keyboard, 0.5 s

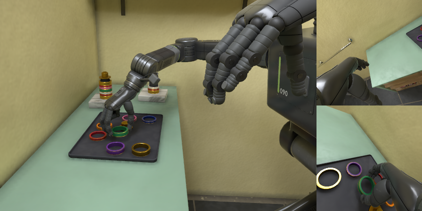R -120 359 716, 3 100 -8, -86 -2 -50, 51, tips 15 14 125, 24 80 126, 7 80 126, -9 41 61, -21 40 55. L 126 87 296, 0 100 0, 99 0 14, 96, tips 15 12 123, 21 -106 124, 4 -106 125, -13 -107 122, -28 -104 102. Base. Camera 1179, 1 36 93, 100 -2 0

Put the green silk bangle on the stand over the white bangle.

R> d19 r53 w84 e1 x15 thumb 0 1 -1 ring -1 1 -1 little 0 2 -1
